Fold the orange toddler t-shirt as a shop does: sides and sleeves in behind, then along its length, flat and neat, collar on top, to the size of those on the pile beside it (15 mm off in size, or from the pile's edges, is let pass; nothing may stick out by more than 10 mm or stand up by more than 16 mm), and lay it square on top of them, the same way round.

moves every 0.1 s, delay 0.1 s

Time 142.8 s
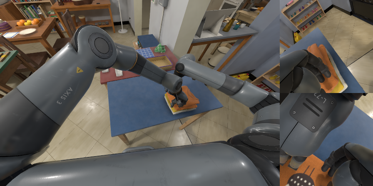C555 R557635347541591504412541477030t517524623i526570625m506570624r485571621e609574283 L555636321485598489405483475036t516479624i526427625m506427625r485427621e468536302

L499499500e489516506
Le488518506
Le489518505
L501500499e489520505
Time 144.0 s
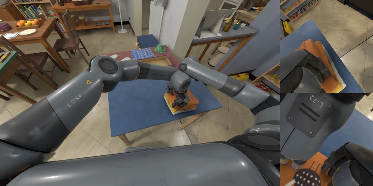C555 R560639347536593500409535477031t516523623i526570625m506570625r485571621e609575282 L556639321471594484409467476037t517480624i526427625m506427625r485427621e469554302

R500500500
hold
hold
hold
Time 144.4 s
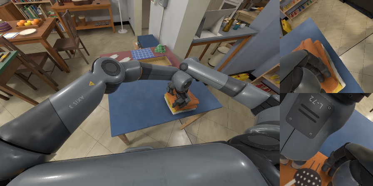C555 R561639347535594500409534477031t516523623i526570625m506570625r485571621e610575282 L557639321469594483409466476037t517480624i526427625m506427625r485427621e471555302

hold
R499501500
hold
L500501500
R500500500
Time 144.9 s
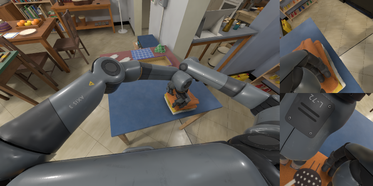C555 R561640347535594500409534477031t516523623i526570625m506570625r485571621e609575282 L557639321469594483409466476037t517480624i526427625m506427625r485427621e471555302

R500501500
hold
hold
R500501499 L500501500
hold
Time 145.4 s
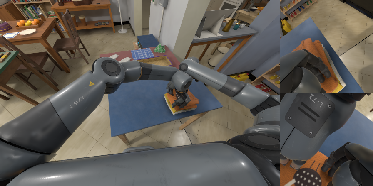C555 R561640347535594500409534477031t516523623i526570625m506570625r485571621e609575282 L557639321469594483409466476037t517480624i526427625m506427625r485427621e471555302

hold
R500500500
hold
R500501500 L500501500
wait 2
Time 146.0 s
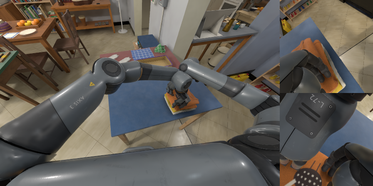C555 R561641347535594500409534477031t516523623i526570625m506570624r485571621e609575282 L557640321469594483409466476037t517480624i526427625m506427625r485427621e471555302

R500501500 L499500500
hold
L500501500
hold
R500501500
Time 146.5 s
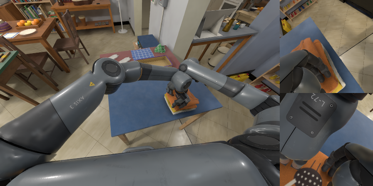C555 R561641347535594500409534477031t516523623i526570625m506570624r485571621e609575282 L557640321469594483409466476037t517480624i526427625m506427625r485427621e471555302

hold
L499501500
hold
R500501499
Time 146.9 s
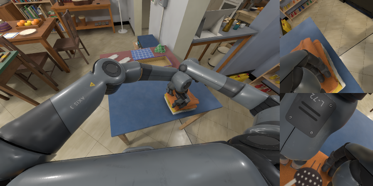C555 R561641347535594500409534477031t516523623i526570625m506570624r485571621e609575282 L557640321469594483409466476037t517480624i526427625m506427625r485427621e471556302

L500500499
R500501500
L500501500
hold
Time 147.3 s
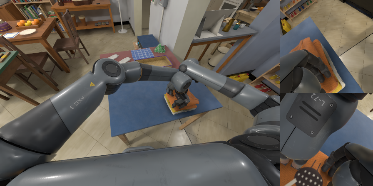C555 R561642347535594500409534477031t516523623i526570625m506570624r485571621e609576281 L557641321469594483409466476037t517480624i526427625m506427625r485427621e471556302

L500500500
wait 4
L500501500
R500501500 L500502500
R500502500 L500502500
